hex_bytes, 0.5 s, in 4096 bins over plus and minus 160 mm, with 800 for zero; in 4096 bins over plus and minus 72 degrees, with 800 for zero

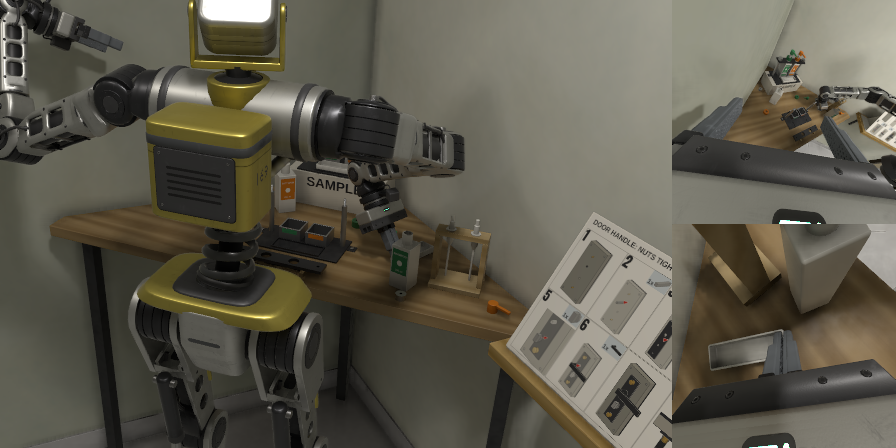R 178 819 1468, 40 81 -43, -73 1 -68, 1. L -480 402 1611, 81 44 38, 52 -25 -81, 110. Base. Camera 848, 2 45 89, 100 -5 0

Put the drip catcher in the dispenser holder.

8A98B374A90D806684FFF800800800800800800000800800800
